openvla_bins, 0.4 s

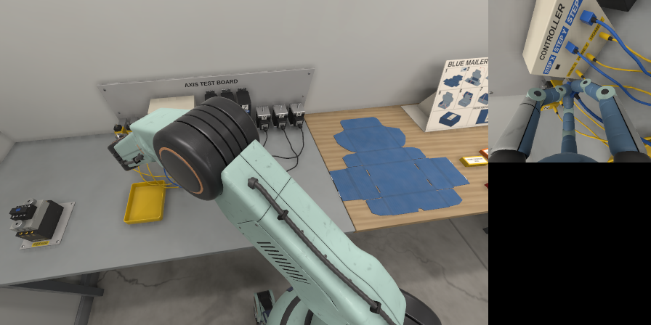R -317 -102 750, -13 -30 95, 7 95 31, 5, tips 0 -5 144, 12 5 146, -13 5 145. Base. Head -8 54. Camera 1542, 0 -59 -81

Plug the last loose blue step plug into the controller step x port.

123 112 150 131 126 132 3 128 128 128 128 128 128 129 128 128 128 128 128 128 128
